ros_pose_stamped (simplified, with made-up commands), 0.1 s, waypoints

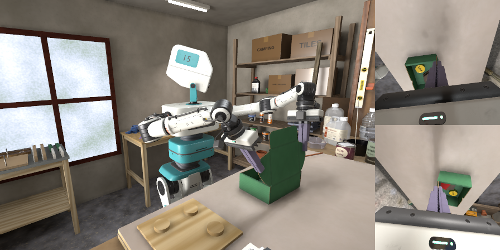R 622 -125 192, 18 53 -83, -98 12 -14, 2. L 630 171 201, 15 -21 -97, 99 5 14, 2. Base. Camera 1022 -702 502, -80 55 -22, 57 82 -3
right_pose: {position: {x: 0.6224, y: -0.1250, z: 0.1916}, orientation: {x: -0.650, y: 0.701, z: 0.140, w: 0.260}}
right_gripper: {position: 0.0017}
left_pose: {position: {x: 0.6299, y: 0.1706, z: 0.2009}, orientation: {x: 0.687, y: 0.715, z: -0.024, w: 0.127}}
left_gripper: {position: 0.0017}
base: {forward: 0.0000, left: 0.0000, turn_left: 0.000}

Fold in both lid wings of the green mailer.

right_pose: {position: {x: 0.6092, y: -0.1216, z: 0.1898}, orientation: {x: -0.557, y: 0.770, z: 0.121, w: 0.286}}
right_gripper: {position: 0.0000}
left_pose: {position: {x: 0.6191, y: 0.1680, z: 0.1993}, orientation: {x: 0.595, y: 0.791, z: -0.023, w: 0.141}}
left_gripper: {position: 0.0000}
base: {forward: 0.0000, left: 0.0000, turn_left: -0.001}
